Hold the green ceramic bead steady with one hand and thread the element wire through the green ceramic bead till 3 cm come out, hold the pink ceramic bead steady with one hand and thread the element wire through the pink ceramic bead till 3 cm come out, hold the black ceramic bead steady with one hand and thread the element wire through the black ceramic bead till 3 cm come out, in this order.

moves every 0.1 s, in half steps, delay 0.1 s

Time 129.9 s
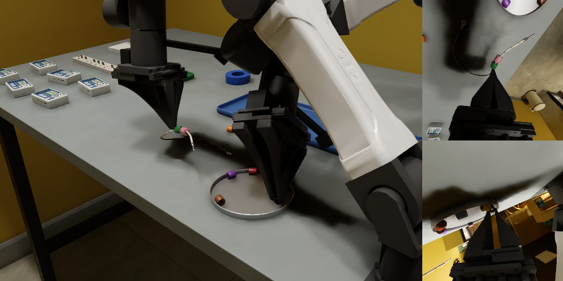C526 R516581373472567431580476445011 L480571412492599490447487416000

hold
hold
hold
hold
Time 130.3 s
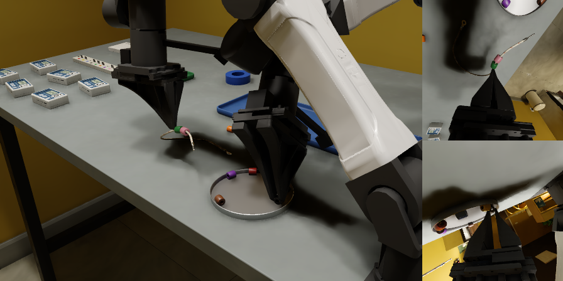C526 R516581373472567431580476445011 L480571412492599490447487416000

hold
hold
hold
hold
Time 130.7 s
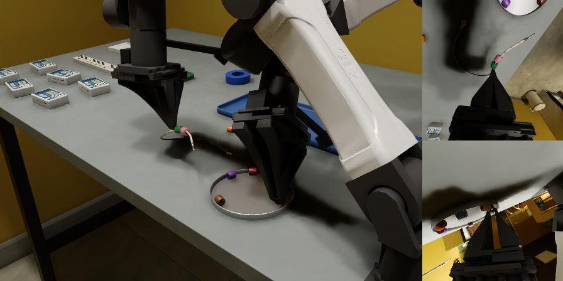C526 R516581373472567431580476445011 L480571412492599490447487416000

hold
hold
hold
hold
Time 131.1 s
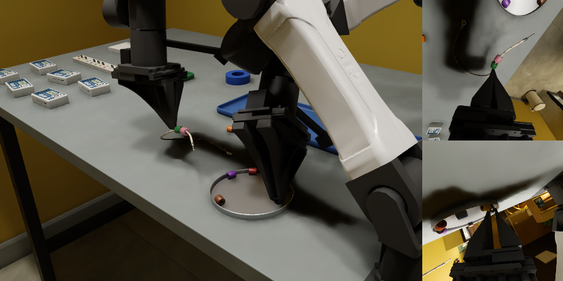C526 R516581373472567431580476445011 L480571412492599490447487416000

hold
hold
hold
hold
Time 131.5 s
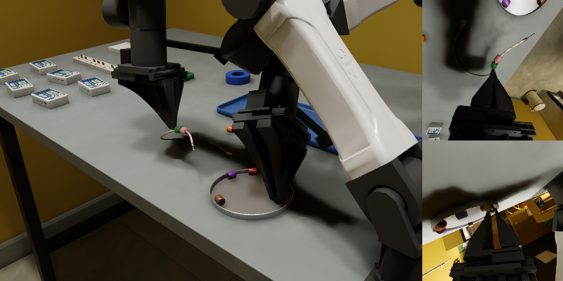C526 R516581373472567431580476445011 L480571412492599490447487416000

hold
hold
hold
R504484504502500498500
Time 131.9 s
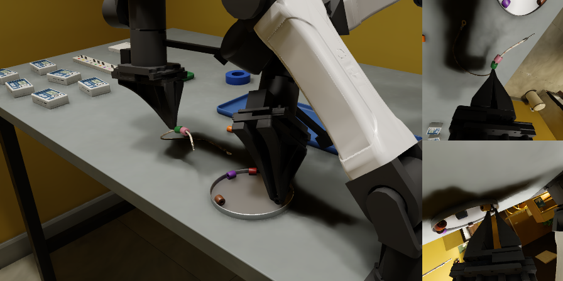C526 R516581373472567431580476445011 L480571412492599490447487416000

R498452506500500502500
R496436506498496510500
R490436510501490520500
R481442515504480538500
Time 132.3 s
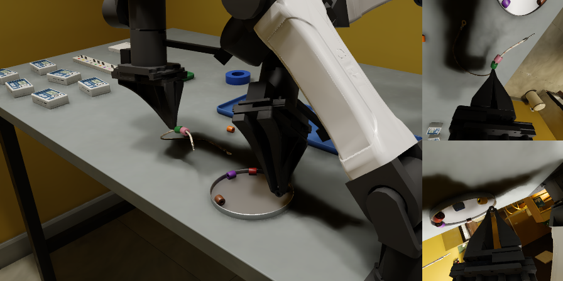C526 R516577374472566431580477445011 L480571412492599490447487416000

R473450517506472554500
R467460515507468564500
R462466512509466568500
R462472512511468570500
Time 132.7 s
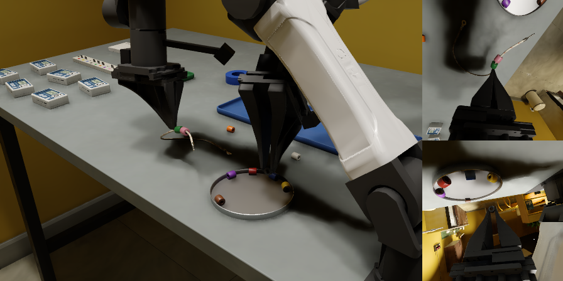C526 R512569376465560428590502457011 L480571412492599490447487416000

R462474510515468571500
R462476510515470571500
R458480508515472571500
R454492510517474571500
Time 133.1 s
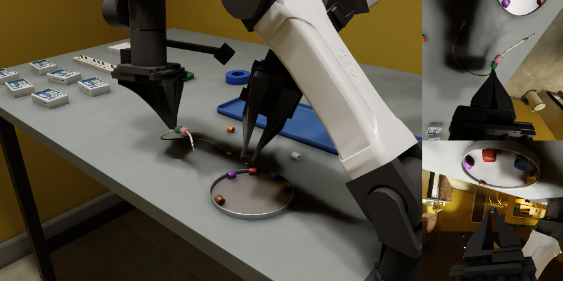C526 R505565378456549425587542476011 L480571412492599490447487416000

R452504510519476571500
R454504510521478571500
R456506512521480571500
R465512513523482567500
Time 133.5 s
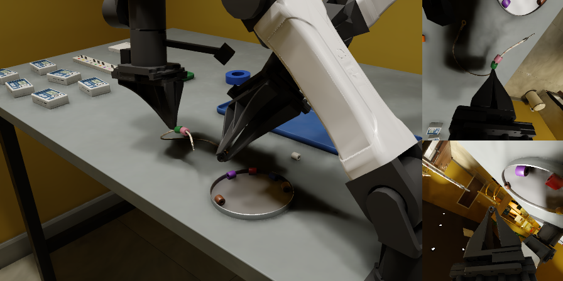C526 R497565380448537423564577494011 L480571412492599490447487416000

R469516515520484559500
R475518515516490539500
R479516515
R484514513502498508500
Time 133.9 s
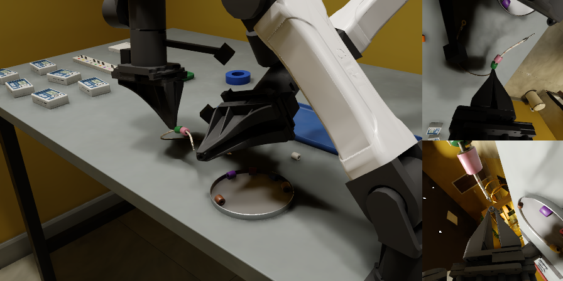C526 R491565382444526421532594508011 L480571412492599490447487416000

R486506507
R492502504
hold
R496500500
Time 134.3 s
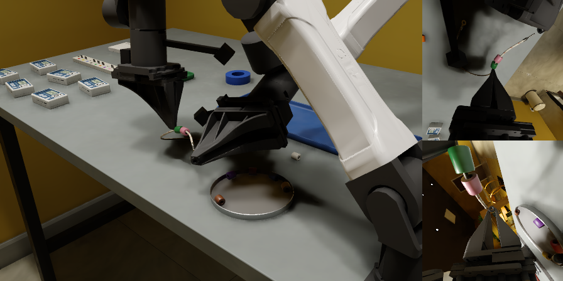C526 R489567383444526421530595510011 L480571412492599490447487416000

hold
hold
hold
hold
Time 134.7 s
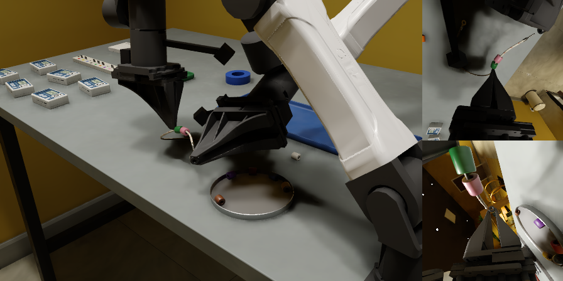C526 R489567383444526421530595510011 L480571412492599490447487416000

hold
hold
hold
hold
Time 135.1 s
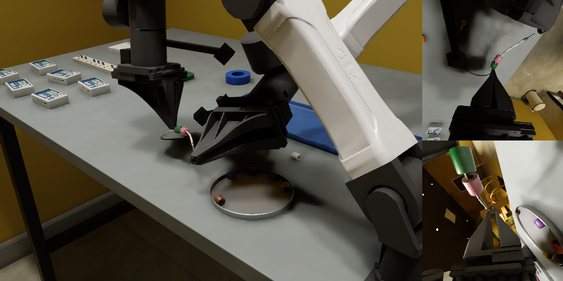C526 R489567383444526421530595510011 L480571412492599490447487416000

hold
hold
hold
hold
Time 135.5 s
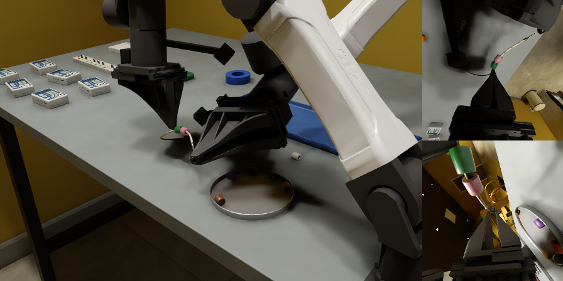C526 R489567383444526421530595510011 L480571412492599490447487416000

hold
hold
hold
hold
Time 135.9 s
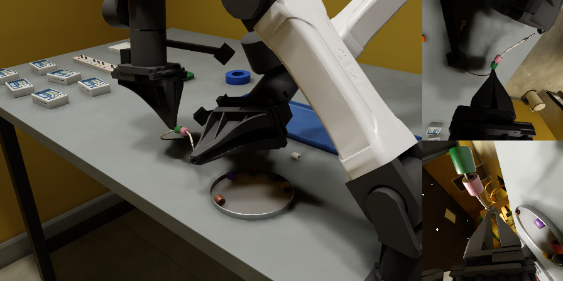C526 R489567383444526421530595510011 L480571412492599490447487416000

hold
hold
hold
hold
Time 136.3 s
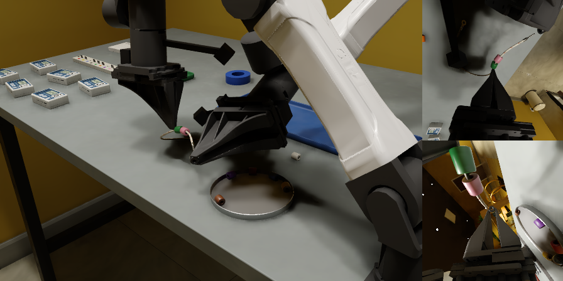C526 R489567383444526421530595510011 L480571412492599490447487416000

hold
hold
hold
hold
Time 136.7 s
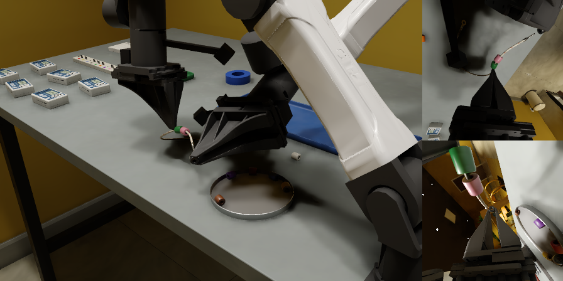C526 R489567383444526421530595510011 L480571412492599490447487416000

hold
hold
hold
hold
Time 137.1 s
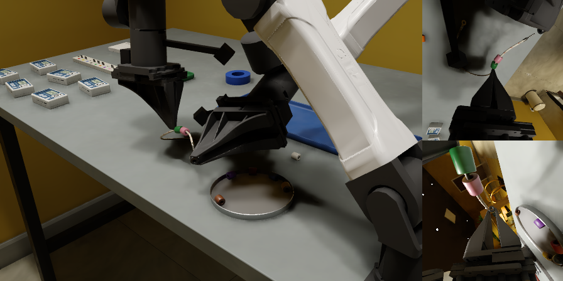C526 R489567383444526421530595510011 L480571412492599490447487416000

hold
hold
hold
hold
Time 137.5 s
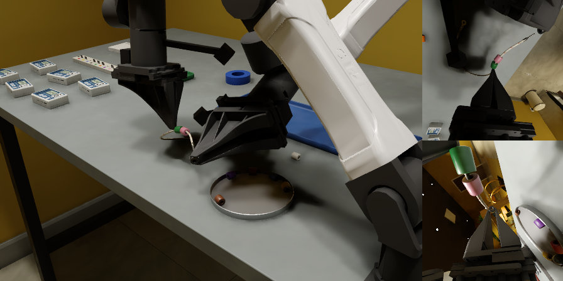C526 R489567383444526421530595510011 L480571412492599490447487416000

hold
hold
hold
hold
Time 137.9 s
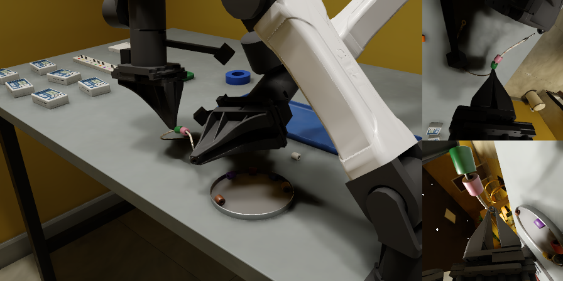C526 R489567383444526421530595510011 L480571412492599490447487416000

hold
hold
hold
hold
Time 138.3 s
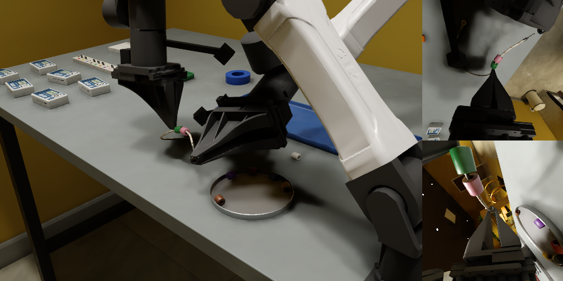C526 R489567383444526421530595510011 L480571412492599490447487416000

hold
hold
hold
hold
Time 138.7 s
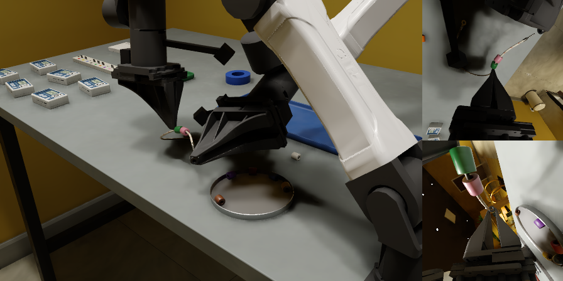C526 R489567383444526421530595510011 L480571412492599490447487416000

hold
hold
hold
hold
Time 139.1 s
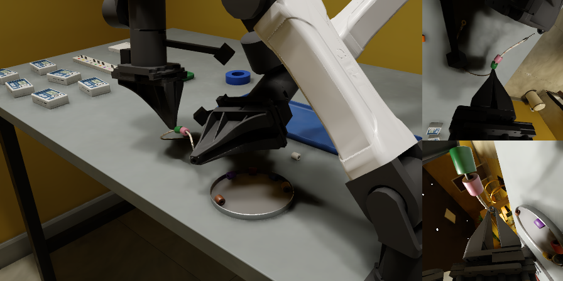C526 R489567383444526421530595510011 L480571412492599490447487416000

hold
hold
hold
hold
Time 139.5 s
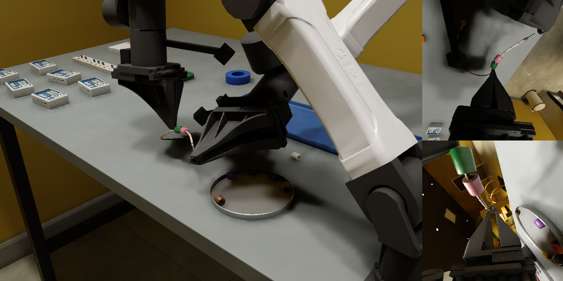C526 R489567383444526421530595510011 L480571412492599490447487416000

hold
hold
hold
hold
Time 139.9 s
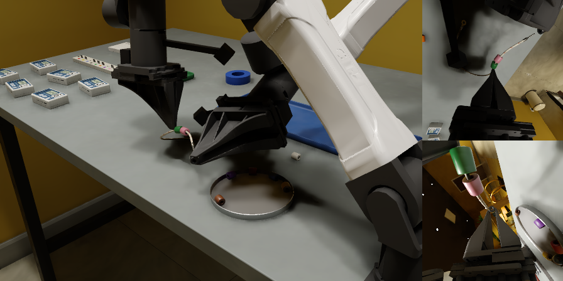C526 R489567383444525421530595510011 L480571412492599490447487416000

hold
hold
hold
hold
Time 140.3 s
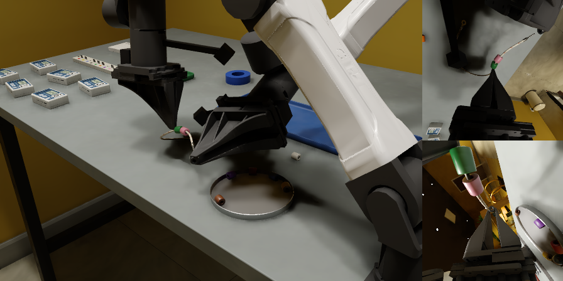C526 R489567383444525421530595510011 L480571412492599490447487416000

hold
hold
hold
hold
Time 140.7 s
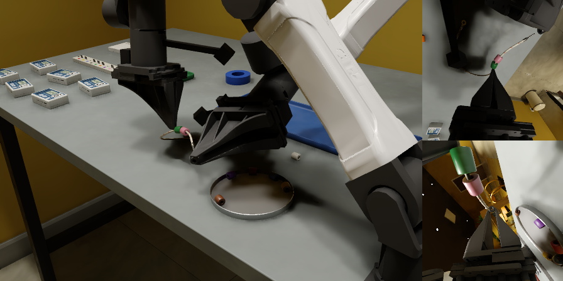C526 R489567383444525421530595510011 L480571412492599490447487416000

hold
hold
hold
hold
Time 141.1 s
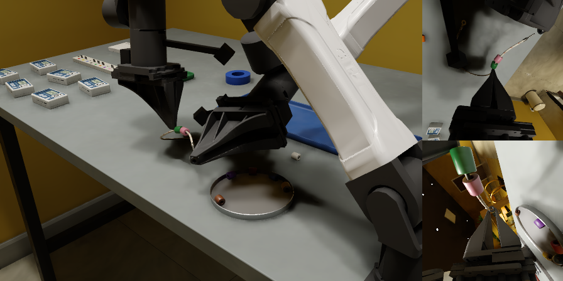C526 R489567383444525421530595510011 L480571412492599490447487416000

hold
hold
hold
hold
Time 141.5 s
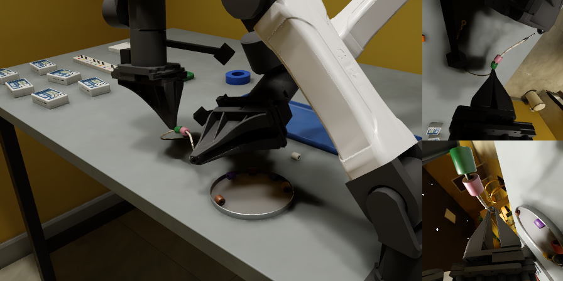C526 R489567383444525421530595510011 L480571412492599490447487416000

hold
hold
hold
hold
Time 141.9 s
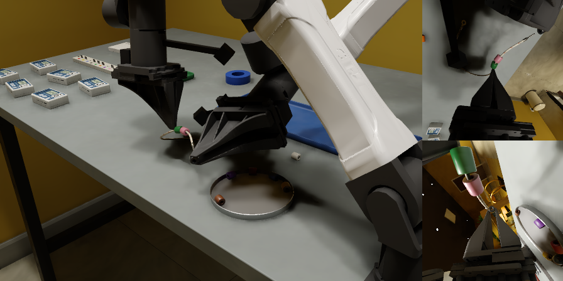C526 R489567383444525421530595510011 L480571412492599490447487416000

hold
hold
R500500508498494502500
R505498514496488502500
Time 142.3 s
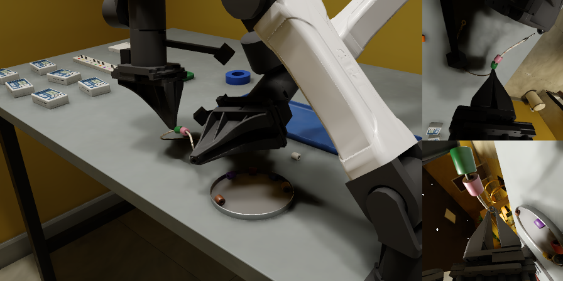C526 R489567383444525421530595510011 L480571412492599490447487416000

R505496514496488502500
R502498510498490500500
hold
hold
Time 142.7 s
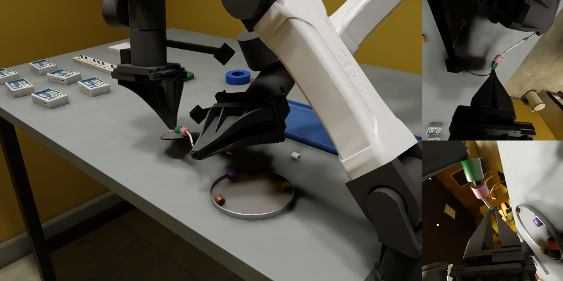C526 R489566385448523418528596509011 L480571412492599490447487416000

hold
R498496502500500502500
hold
hold
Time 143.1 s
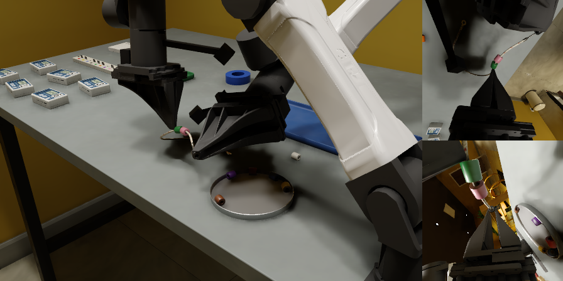C526 R490566385449523417528595510011 L480571412492599490447487416000

hold
hold
hold
hold
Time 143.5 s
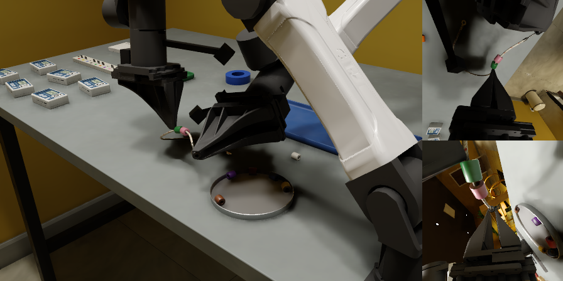C526 R490566385449523417528595510011 L480571412492599490447487416000

hold
hold
hold
hold
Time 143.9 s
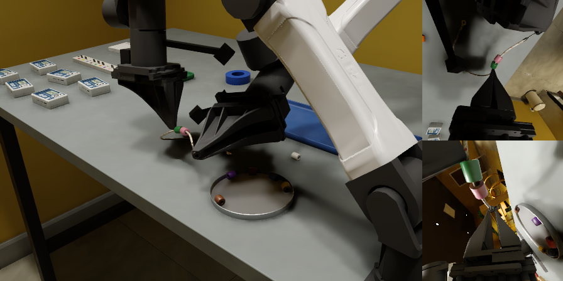C526 R490566385449524417528595510011 L480571412492599490447487416000

hold
hold
hold
hold
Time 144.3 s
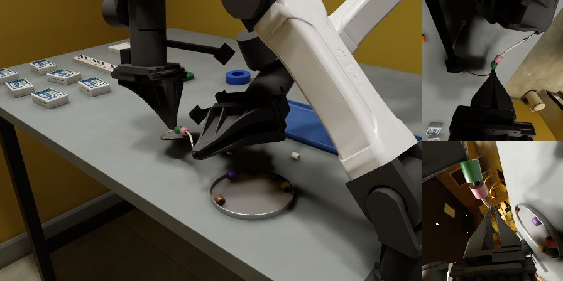C526 R490566385449524417528595510011 L480571412492599490447487416000

hold
hold
hold
hold
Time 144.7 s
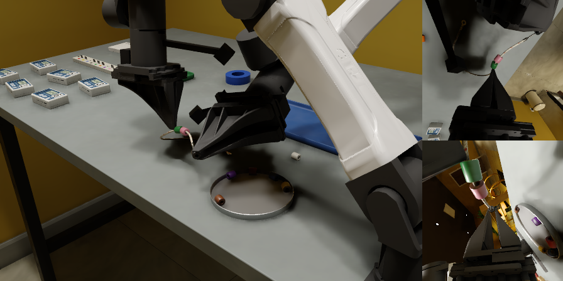C526 R490566385449524417528595510011 L480571412492599490447487416000

hold
hold
hold
hold
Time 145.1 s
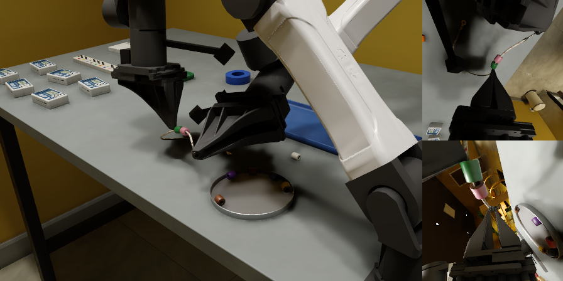C526 R490566385449523417528595510011 L480571412492599490447487416000

hold
hold
hold
hold
